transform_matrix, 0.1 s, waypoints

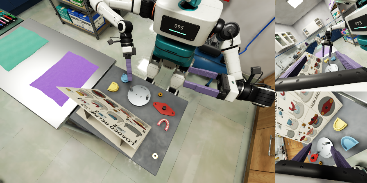R 460 -138 127, 57 38 -73, -62 -39 -68, 84. L 435 143 295, 4 -99 -12, -91 1 -42, 128. Base. Camera 796 86 736, -40 -21 -89, -46 89 0
right matrix: 0.544 -0.616 0.569 0.460 -0.839 -0.392 0.377 -0.138 -0.009 -0.683 -0.731 0.127; gripper: 0.084
left matrix: -0.418 -0.908 0.039 0.435 -0.122 0.013 -0.992 0.143 0.900 -0.419 -0.116 0.295; gripper: 0.128
base: 0.000 0.000 0.000

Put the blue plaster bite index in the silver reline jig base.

right matrix: 0.373 -0.775 0.510 0.453 -0.919 -0.384 0.088 -0.155 0.128 -0.502 -0.855 0.104
left matrix: -0.418 -0.908 0.039 0.436 -0.122 0.013 -0.992 0.142 0.900 -0.419 -0.116 0.295
